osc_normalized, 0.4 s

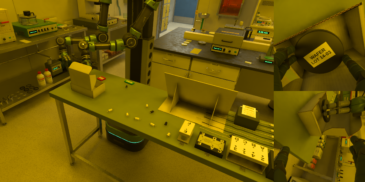R 463 -325 979, 45 79 -41, 20 35 91, 126, tips 0 -75 146, 12 74 147, -12 74 147. L 496 -100 948, 6 -3 -100, 49 87 0, 99, tips 0 58 145, 12 -59 146, -12 -57 147. Base. Camera 1392 811 1608, -75 -41 -52, -50 87 4

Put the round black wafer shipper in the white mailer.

[0.000, 0.000, 0.000, 0.000, 0.000, 0.000, -1.00, 0.000, 0.000, 0.000, 0.000, 0.000, 0.000, 0.000, 0.000, 0.000, 0.053, 0.014, -0.290, 0.000, 0.000, 0.000, -0.34, 0.000, 0.000, 0.000, 0.000, 0.000, 0.000, 0.000, 0.000, 0.000, 0.000, 0.000, 0.000]
